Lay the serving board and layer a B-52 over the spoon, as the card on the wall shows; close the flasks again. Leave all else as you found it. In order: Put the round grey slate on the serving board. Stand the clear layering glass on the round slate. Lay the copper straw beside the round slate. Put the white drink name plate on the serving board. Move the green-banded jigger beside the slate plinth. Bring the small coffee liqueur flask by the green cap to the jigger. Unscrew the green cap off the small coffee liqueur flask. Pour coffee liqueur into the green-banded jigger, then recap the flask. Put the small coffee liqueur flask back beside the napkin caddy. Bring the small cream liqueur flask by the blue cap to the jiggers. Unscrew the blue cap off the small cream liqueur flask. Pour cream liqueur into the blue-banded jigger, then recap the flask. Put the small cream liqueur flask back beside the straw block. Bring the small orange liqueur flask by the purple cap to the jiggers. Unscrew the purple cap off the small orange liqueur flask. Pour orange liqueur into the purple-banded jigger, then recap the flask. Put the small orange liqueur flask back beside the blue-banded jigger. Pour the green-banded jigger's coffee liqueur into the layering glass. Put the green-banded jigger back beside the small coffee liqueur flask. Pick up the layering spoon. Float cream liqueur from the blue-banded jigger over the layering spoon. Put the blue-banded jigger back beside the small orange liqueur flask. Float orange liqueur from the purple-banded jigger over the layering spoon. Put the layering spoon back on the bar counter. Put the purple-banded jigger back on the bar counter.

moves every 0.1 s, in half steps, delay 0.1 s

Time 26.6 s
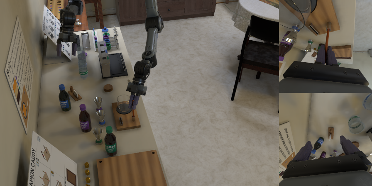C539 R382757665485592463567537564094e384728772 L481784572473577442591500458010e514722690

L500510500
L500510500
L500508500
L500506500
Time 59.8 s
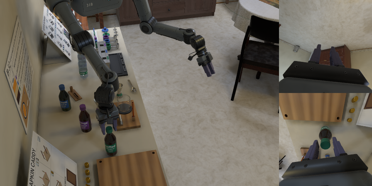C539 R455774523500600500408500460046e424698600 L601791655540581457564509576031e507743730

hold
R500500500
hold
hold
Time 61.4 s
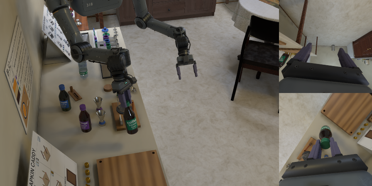C539 R479753551519595474453486413031e414726621 L558787643508566425599486499088e499741749

R542484591482466494500 L397484486481554484500
R534490594483470496500 L398482487477552486500
R529496597486476497500e462528526 L395482489478550488500e502496511
R526502599491480496500 L397482488475548490500e499498506
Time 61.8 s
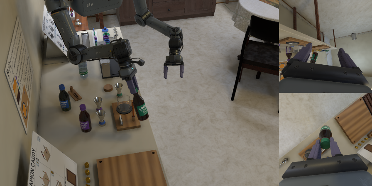C539 R488750573529590468475475407031e406733627 L535783640483555418588471463088e499740754

R520506601492484495500 L396482491471546492500e501498502
R513510602492488495500 L400482493470542493500e503500501
R509512602495490496500 L410484494471536494500e502502496
R505514600498494497500e468504494 L434488496477526497500e501502494
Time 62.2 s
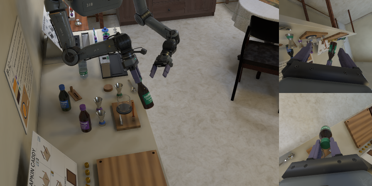C539 R492752596535587466485470406031e399735627 L512779639459539418570455444088e499740754

R503516601500496496500e473500491 L461492498486516499500
R500520603501498494500e486494481 L481498500
R496520601504498495500e497488472 L496500500500502500500
R493520596504500495500e506482468 L500498500500502500500
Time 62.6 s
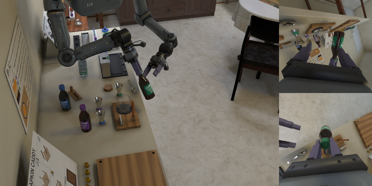C539 R492757619539586468487471405031e395734623 L505778638451532419563449442088e499740753

R493520589502502496500e514480470
R496516566502502496500e515484479
R496510540
R499502517
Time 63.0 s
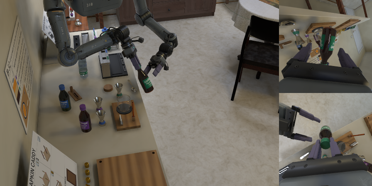C539 R490761636541586470486474405031e398730618 L505778638450531419563449441088e499740753

hold
R502498499
hold
hold
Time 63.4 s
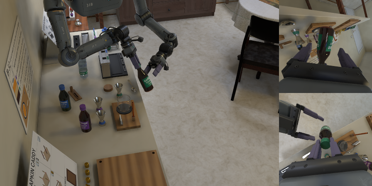C539 R490761637541586470486474405031e398730618 L505778638450531419563449441088e499740753

hold
hold
R502498499
hold
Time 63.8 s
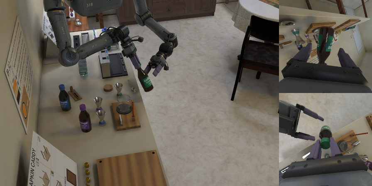C539 R490761637541586470486474405031e398730618 L505778638450532419563449441088e499740753

hold
hold
L493506488
L483512473
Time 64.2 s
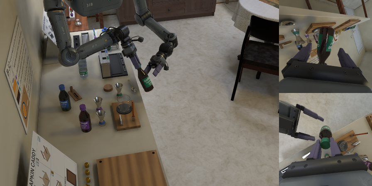C539 R491761637541586470486474405031e398730618 L505778638450532419563449441088e499740752

L471518452
L464522442
L469518449
L479512466
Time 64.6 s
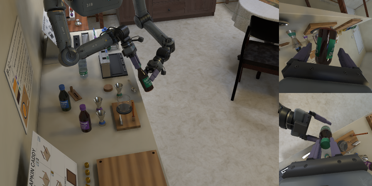C539 R490761637541586470486474405031e398730618 L498782628450531419563449441088e497743744

L492506484
hold
hold
L501500502500500500460
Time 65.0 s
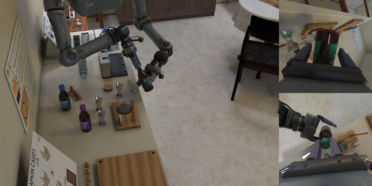C539 R491761637541586470486474405031e398730618 L496783624450531419563449441088e497743743

L500500500500500500460
L500500500500500500460
hold
L500500500500500500465
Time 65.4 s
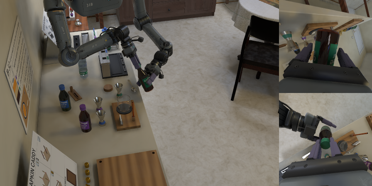C539 R490761637541586470486474405031e398730618 L496783624450531419563449441068e497743743

hold
hold
R500498500
hold
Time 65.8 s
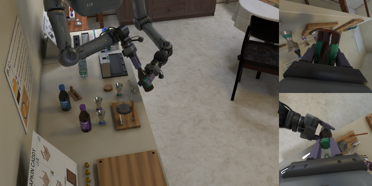C539 R491761637541586470485473405031e398730618 L496783625450531419563449441061e497743743

hold
hold
hold
R500498500490480506500
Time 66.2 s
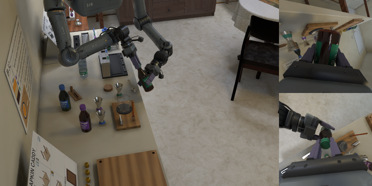C539 R491761637541586470485473405031e398730618 L496783624450531419563449441061e497743743

R500498500479454515500
R498498501468430524500
R498498501459416530500
R500498500456410532500
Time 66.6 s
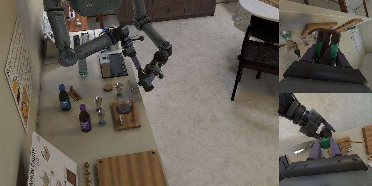C539 R491761637541586470526457414031e394732620 L496783624450531419564449442061e496743743

R500498500456410532500
R498498501456410532500
R500496500458410531500
R500496500458410531500
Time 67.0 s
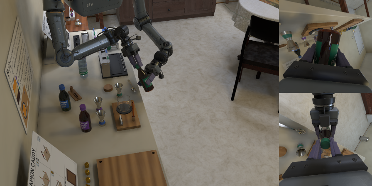C539 R490761637541586470581451470031e389734623 L496783624450531419563449441061e496743743

R500496500456410532500
R500498500455410530500
R500498500458410531500
R500496500458410531500
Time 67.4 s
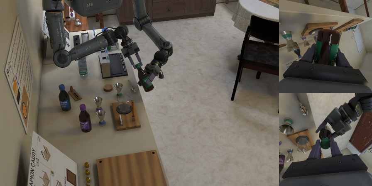C539 R490761637541586470586475544031e386736626 L496783624450531419563449441061e497743743

R500496500457410529500
R502496499457410529500
R500496500458410531500
R501496502458410531500
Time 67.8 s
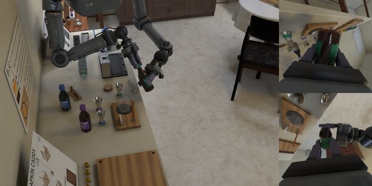C539 R490761637541586470538514591031e384738630 L496783624450532419563450441061e497743743

R501498502457410529500
R501498502457410529500
R501496502458410531500
R501496502458410531500
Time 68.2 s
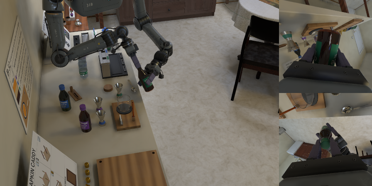C539 R490761637541586469466545582031e384740634 L496783625450531419563449441061e497743743

R501498502457410529500
R500498500458410531500
R501498502458410531500
R501498502458410531500
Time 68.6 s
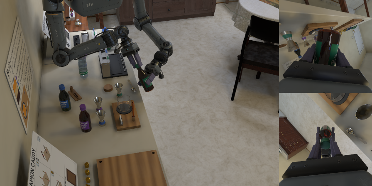C539 R490761637541586469416548523031e386741638 L496783625450531419563450441061e497743743

R501498502458410531500
R501498502458410531500
R501498502458408531500
R500498500458408531500
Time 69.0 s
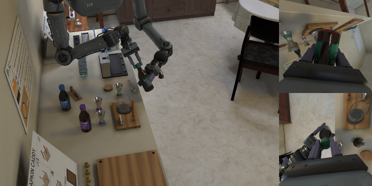C539 R490760637541586469417522449031e389742644 L496783625450531419563449441061e497743743

R498498501458410531500
R498498501458410531500
R501498502458412531500e515502524
R501498502465426526500e506500513
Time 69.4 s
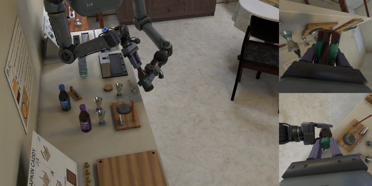C539 R490760637541586470468482407031e393743650 L496783625450532419563449441061e496743743

R498498501474446518500e497500502
R497494502486470508500e494502506
R497492502e497502514
R497494502e498500513
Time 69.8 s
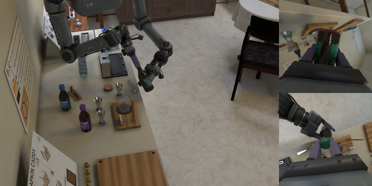C539 R490759638542586470504465406031e393744651 L496783624450532419563449441061e497743743

Re499500506
Re500500500
Re500500500
Re500500500
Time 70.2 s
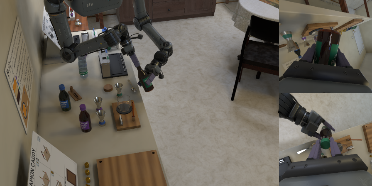C539 R489759638542586470504465406031e392744652 L496783624450531419563449441061e497743743

Re500500500
R498496501 L500500500
R494484506
R489474509
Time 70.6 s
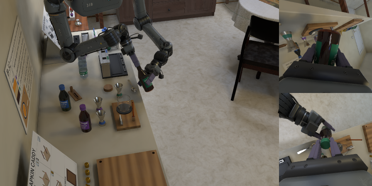C539 R489758638542586470504465406031e393744655 L496784624450531419563449441061e497743743

R486472511
R486472508498500501500 L502500499
R491482505 L500508496500500496500
R497498502 L499518491498500489500
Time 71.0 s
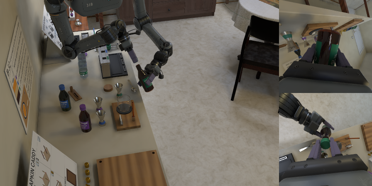C539 R486752640542586470504465406031e393744664 L496784624450532419563449441061e497743742

R493510504501502502500 L494530483494500483500
R486522508504504502500 L486538478492500475500
R471542518508508505500 L477534479491500470500
R456562524510510505500 L470526481492500467500
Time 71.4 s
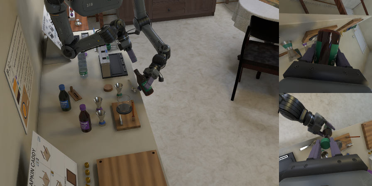C539 R484756642540587470502467406031e389745663 L494791620455535418554437444061e494744741

R451572530511512507500 L465518484492500467500
R448574530511512507500 L457512487490502469500
R447576532513512506500 L456512494491502470500
R446578531512514509500 L457510496490502473500
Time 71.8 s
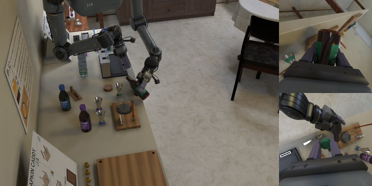C539 R473772649533591475495475403031e376744654 L486795617463540416535422448061e487743743

R449576531512514509500 L467510499493502481500
R450574533512514509500 L482508502497502488500e479498504
R451572530511514507500 L493504500499500494500e487500501
R453566527510512508500 L497500499e496500500
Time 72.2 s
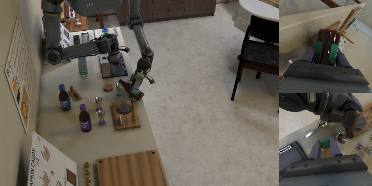C539 R461788656524595480485483403031e370741640 L479797617468541415524416451061e483743744

R466550516506508506500
R481530514505506504500
R490514504
hold
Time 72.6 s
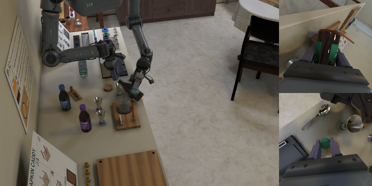C539 R454798659519597482480486403031e370738633 L479798617468540414524416451061e483743744

hold
hold
hold
L504496500496500493500
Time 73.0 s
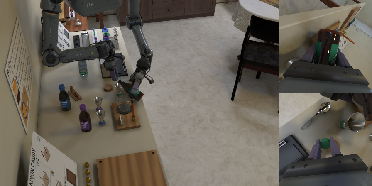C539 R454798659519597482480486403031e370738633 L479798617468541414524416451061e483743744

L508492498493500488500
L508490498492500484500
L507488496490500480500
L507486496487500480500
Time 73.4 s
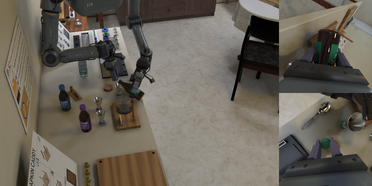C539 R454798659519597482480486403031e370738633 L481796616472539412515412456061e482743746

L507484496488500481500
L503484498491500485500
L503484498492500486500
L502486499493500488500
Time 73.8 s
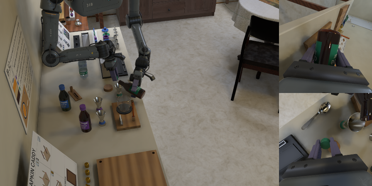C539 R454798659519597482480486403031e370738633 L482793616477535409503407463061e482742748

L502490499495500491500
L500494500497500495500
L502494499497500495500
hold
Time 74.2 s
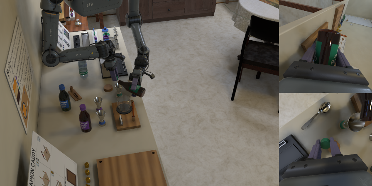C539 R454798659519597482480486403031e370738633 L482791616479534408497406466061e482742749

hold
hold
hold
hold
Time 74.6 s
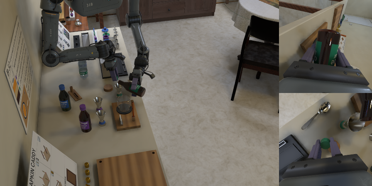C539 R454798659519597482480486403031e370738633 L482791615479533408496406467061e482742749

L500498500
hold
L500498500
hold
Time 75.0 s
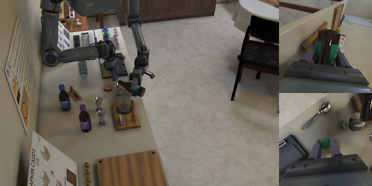C539 R454798659519597482480486403031e370738633 L482791615479533408496406467061e482742749

hold
hold
hold
L500494500498500497500
